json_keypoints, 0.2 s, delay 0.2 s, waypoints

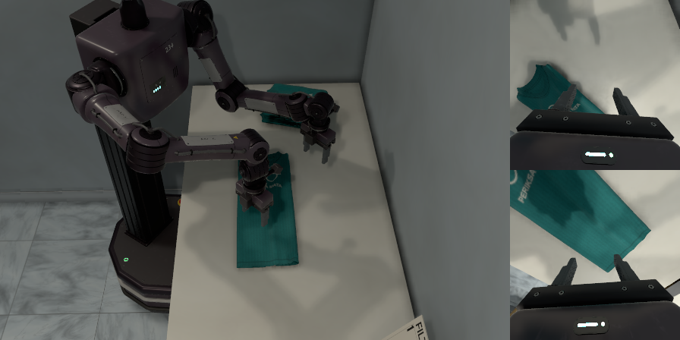R 514 -84 128, 1 -1 -100, 98 -19 1, 70. L 538 242 127, 0 0 -100, 98 -20 0, 70. Base. Camera 1086 -899 1402, -39 56 -73, 83 56 -1
{"right": {"points": [513.3, -83.4, 247.9, 469.6, -76.0, 127.5, 558.3, -92.9, 128.2]}, "left": {"points": [538.4, 242.7, 246.7, 582.0, 233.4, 126.6, 494.1, 251.3, 126.8]}, "base": [0.0, 0.0, 0.000]}

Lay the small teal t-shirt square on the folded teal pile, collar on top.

{"right": {"points": [482.3, -56.5, 237.9, 441.8, -38.9, 117.5, 524.6, -75.0, 118.3]}, "left": {"points": [529.9, 201.3, 236.7, 571.0, 182.3, 116.8, 489.2, 219.1, 116.5]}}
